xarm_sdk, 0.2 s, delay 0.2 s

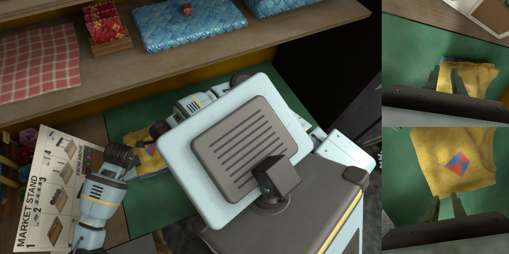R 504 28 135, 18 -8 -98, 90 -39 20, 28. L 541 173 122, 13 -5 -99, 91 -39 14, 28. Base. Camera 127 216 980, 40 -33 -86, -70 -72 -4
right.set_servo_cartesian([504.4, 28.0, 134.5, 168.4, 0.1, 66.7])
right.set_gripper_position(216)
left.set_servo_cartesian([540.7, 172.9, 122.0, 171.9, -0.2, 66.7])
left.set_gripper_position(214)
base.move(0.0, 0.0, 0.0)

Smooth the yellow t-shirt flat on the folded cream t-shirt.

right.set_servo_cartesian([485.9, 36.4, 123.7, 169.5, 0.3, 66.7])
left.set_servo_cartesian([534.8, 165.8, 123.0, 170.4, -0.2, 66.6])
base.move(0.0, -0.1, 0.0)
